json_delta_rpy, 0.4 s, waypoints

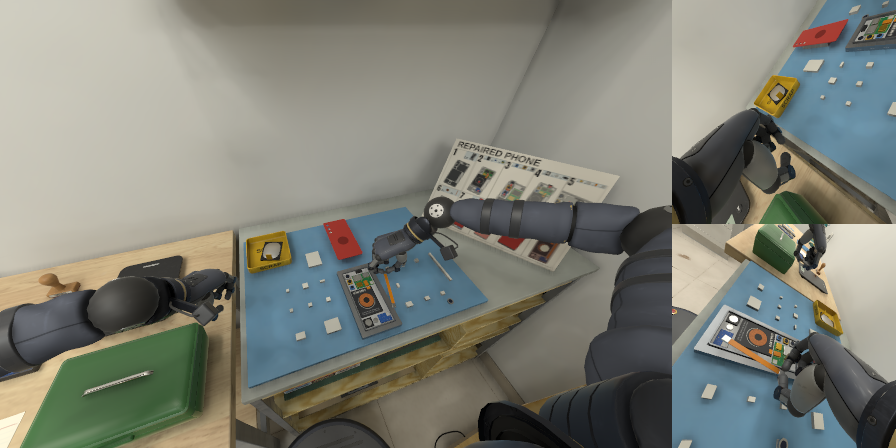R 453 -237 935, -4 5 -100, 16 99 4, 0, tips 18 35 106, 19 55 107, 6 45 62, -10 43 56, -22 42 51. L 440 168 968, 0 0 -100, -90 43 0, 6, tips 18 -32 106, 18 -61 108, 7 -43 74, -10 -40 66, -21 -39 59. Base. Camera 131 -20 1457, 71 -18 -68, -24 -97 0

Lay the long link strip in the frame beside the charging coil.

{"right": {"position": {"x": 2.9, "y": 36.4, "z": -16.0}, "rotation": {"roll": -0.1, "pitch": 0.3, "yaw": 14.0}, "grip": 0.01, "thumb": {"thumb_x": 0.1, "thumb_y": 5.0, "thumb_z": -2.9}, "index": {"index_x": 0.7, "index_y": -4.1, "index_z": -2.2}, "middle": {"middle_x": 0.0, "middle_y": -0.8, "middle_z": 0.5}, "ring": {"ring_x": 0.4, "ring_y": -1.2, "ring_z": 0.9}, "little": {"little_x": 0.8, "little_y": -0.8, "little_z": 0.7}}, "left": {"position": {"x": 0.6, "y": 0.1, "z": 0.4}, "rotation": {"roll": -0.1, "pitch": 0.2, "yaw": -0.9}, "thumb": {"thumb_x": 0.3, "thumb_y": -0.3, "thumb_z": 0.0}, "index": {"index_x": 0.0, "index_y": 0.1, "index_z": -0.1}, "middle": {"middle_x": 0.0, "middle_y": -0.4, "middle_z": -0.4}, "ring": {"ring_x": -0.1, "ring_y": -0.2, "ring_z": -0.5}, "little": {"little_x": 0.4, "little_y": 0.1, "little_z": 0.1}}}
